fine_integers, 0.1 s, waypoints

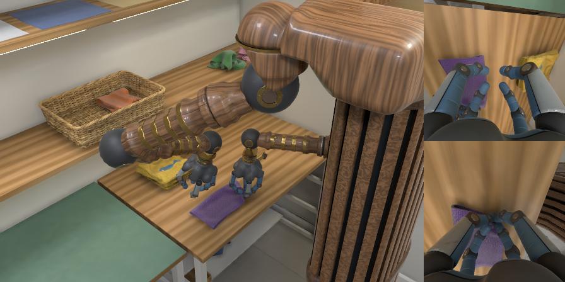R 460 -147 19, 4 4 -100, -71 71 0, 2, tips 0 -9 178, 9 -1 176, -4 13 179, -22 -2 172. L 553 74 138, 38 0 -93, 65 71 27, 40, tips 0 30 179, 30 0 179, 0 -30 179, -30 0 179. Base. Camera -402 918 1196, 59 -59 -55, -72 -69 -3
45964,-14701,1878,-11865,28541,279,173,0,-862,17838,945,-61,17559,-416,1271,17868,-2188,-189,17242,55284,7397,13832,10608,25693,2104,4036,0,2993,17874,2979,29,17891,23,-3003,17885,-2981,4,17921,0,0,0

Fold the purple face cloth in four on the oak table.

45927,-14667,2513,-11581,27804,-535,0,0,2204,15548,-2675,-43,14527,-24,-3000,14255,407,-7,15431,55952,6110,13668,10836,26205,1814,4050,0,3003,17874,2926,29,17892,25,-3014,17881,-2991,4,17918,-1,0,1
